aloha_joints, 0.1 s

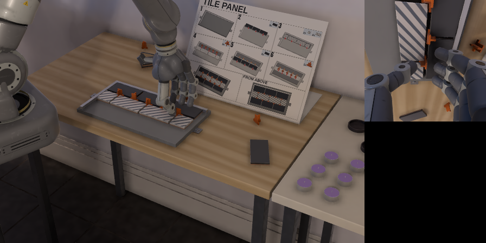R joints -3 29 -4 121 -9 27 -28, 543 -20 57, 12 -5 -99, 92 38 9, 31, tips 0 -27 176, 30 26 178, 0 27 178, -30 26 177. Torso joints 745. Base. Camera -239 -1129 906, 49 67 -56, 80 -60 -2
[-0.047, 0.499, -0.070, 2.118, -0.150, 0.473, -0.490, 0.20, 0.000, -0.027, 0.176, 0.030, 0.026, 0.178, 0.000, 0.027, 0.178, -0.030, 0.026, 0.177, 0.745, 0.000, 0.000, 0.000]

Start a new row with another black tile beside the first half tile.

[-0.071, 0.469, -0.047, 2.071, -0.183, 0.575, -0.531, 0.23, 0.000, -0.030, 0.176, 0.030, 0.028, 0.178, 0.000, 0.028, 0.178, -0.030, 0.028, 0.178, 0.745, 0.000, 0.000, 0.000]
